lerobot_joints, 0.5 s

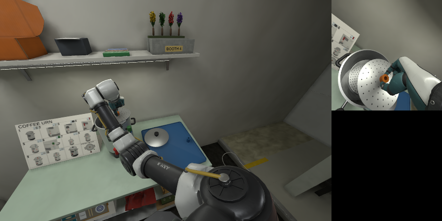R joints 57 -3 74 -20 -96 22, 648 -253 345, 0 0 -100, 88 -47 0, 11, tips 16 28 124, 15 63 125, 7 45 63, -10 43 56, -22 42 51. Torso joints 388. Base. Head -46 35. Camera 62 -66 747, 56 -59 -58, -72 -69 1
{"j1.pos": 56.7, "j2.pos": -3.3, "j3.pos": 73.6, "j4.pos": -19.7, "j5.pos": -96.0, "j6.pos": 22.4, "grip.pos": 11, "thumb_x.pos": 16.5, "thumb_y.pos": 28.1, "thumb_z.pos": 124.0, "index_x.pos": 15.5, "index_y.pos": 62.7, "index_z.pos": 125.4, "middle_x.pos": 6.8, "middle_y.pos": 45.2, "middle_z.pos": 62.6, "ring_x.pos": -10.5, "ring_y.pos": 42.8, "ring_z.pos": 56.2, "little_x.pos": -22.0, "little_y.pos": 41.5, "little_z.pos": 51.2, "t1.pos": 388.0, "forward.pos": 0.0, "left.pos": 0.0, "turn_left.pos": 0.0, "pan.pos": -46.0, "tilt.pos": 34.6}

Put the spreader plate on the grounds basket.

{"j1.pos": 58.1, "j2.pos": -5.6, "j3.pos": 62.3, "j4.pos": -21.7, "j5.pos": -86.7, "j6.pos": 27.0, "grip.pos": 0, "thumb_x.pos": 18.9, "thumb_y.pos": 44.9, "thumb_z.pos": 119.0, "index_x.pos": 18.2, "index_y.pos": 46.5, "index_z.pos": 119.6, "middle_x.pos": 6.8, "middle_y.pos": 45.3, "middle_z.pos": 62.6, "ring_x.pos": -10.7, "ring_y.pos": 43.1, "ring_z.pos": 56.1, "little_x.pos": -21.4, "little_y.pos": 40.8, "little_z.pos": 51.4, "t1.pos": 388.0, "forward.pos": 0.0, "left.pos": -0.1, "turn_left.pos": 0.0, "pan.pos": -45.9, "tilt.pos": 34.6}
